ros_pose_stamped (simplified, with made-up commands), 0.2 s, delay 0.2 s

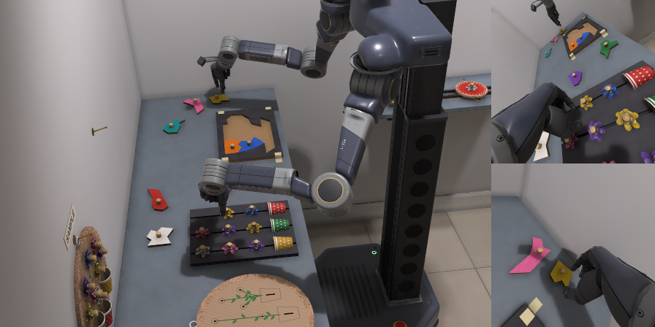R 468 -552 852, 0 1 -100, 32 -95 -1, 22, tips 15 21 124, 15 73 126, 6 43 74, -10 40 66, -21 39 59. L 494 167 859, 0 0 -100, -12 99 0, 13, tips 15 -27 124, 15 -67 125, 6 -44 74, -10 -40 66, -21 -39 60. Base. Camera 457 1503 1992, -3 -80 -59, -99 8 -6
right_pose: {position: {x: 0.4679, y: -0.5522, z: 0.8525}, orientation: {x: -0.987, y: -0.161, z: 0.002, w: 0.004}}
right_gripper: {position: 0.0221}
right_thumb: {thumb_x: 0.0148, thumb_y: 0.0210, thumb_z: 0.1244}
right_index: {index_x: 0.0150, index_y: 0.0730, index_z: 0.1258}
right_middle: {middle_x: 0.0061, middle_y: 0.0433, middle_z: 0.0742}
right_ring: {ring_x: -0.0101, ring_y: 0.0401, ring_z: 0.0658}
right_little: {little_x: -0.0211, little_y: 0.0390, little_z: 0.0593}
left_pose: {position: {x: 0.4937, y: 0.1668, z: 0.8593}, orientation: {x: 0.061, y: -0.998, z: -0.001, w: 0.002}}
left_gripper: {position: 0.0130}
left_thumb: {thumb_x: 0.0150, thumb_y: -0.0273, thumb_z: 0.1244}
left_index: {index_x: 0.0149, index_y: -0.0669, index_z: 0.1252}
left_middle: {middle_x: 0.0063, middle_y: -0.0437, middle_z: 0.0739}
left_ring: {ring_x: -0.0101, ring_y: -0.0401, ring_z: 0.0660}
left_little: {little_x: -0.0211, little_y: -0.0394, little_z: 0.0596}
base: {forward: 0.0000, left: 0.0000, turn_left: 0.000}

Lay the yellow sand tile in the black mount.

right_pose: {position: {x: 0.4719, y: -0.5705, z: 0.8461}, orientation: {x: -0.996, y: -0.088, z: 0.002, w: 0.002}}
right_gripper: {position: 0.0228}
right_thumb: {thumb_x: 0.0148, thumb_y: 0.0211, thumb_z: 0.1245}
right_index: {index_x: 0.0149, index_y: 0.0728, index_z: 0.1257}
right_middle: {middle_x: 0.0060, middle_y: 0.0432, middle_z: 0.0742}
right_ring: {ring_x: -0.0102, ring_y: 0.0402, ring_z: 0.0655}
right_little: {little_x: -0.0212, little_y: 0.0396, little_z: 0.0587}
left_pose: {position: {x: 0.4935, y: 0.1669, z: 0.8592}, orientation: {x: 0.061, y: -0.998, z: -0.001, w: 0.002}}
left_gripper: {position: 0.0124}
left_thumb: {thumb_x: 0.0148, thumb_y: -0.0276, thumb_z: 0.1244}
left_index: {index_x: 0.0148, index_y: -0.0669, index_z: 0.1256}
left_middle: {middle_x: 0.0064, middle_y: -0.0437, middle_z: 0.0738}
left_ring: {ring_x: -0.0101, ring_y: -0.0400, ring_z: 0.0660}
left_little: {little_x: -0.0207, little_y: -0.0394, little_z: 0.0598}
